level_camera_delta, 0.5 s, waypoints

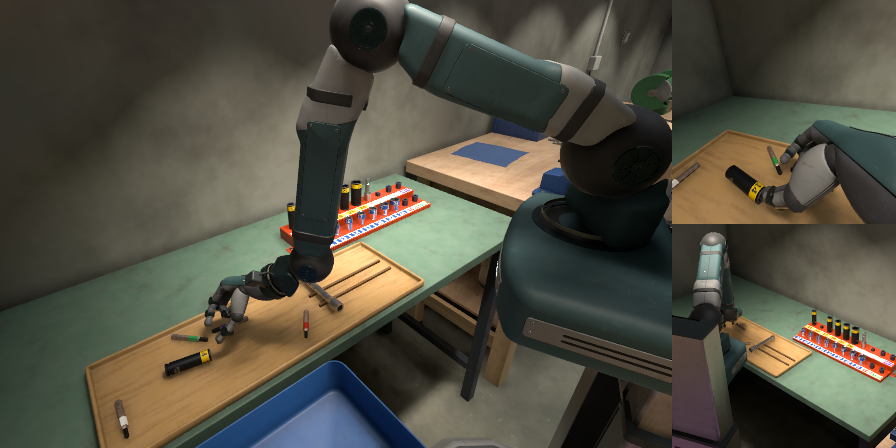R -239 496 494, -52 74 -43, -64 0 77, 24, tips 15 20 125, 15 74 125, 6 44 74. Base. Camera 554, -1 49 87, 100 3 0

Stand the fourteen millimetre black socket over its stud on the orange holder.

R499509499500500501499t500500500i500500500m500500500 B500500500
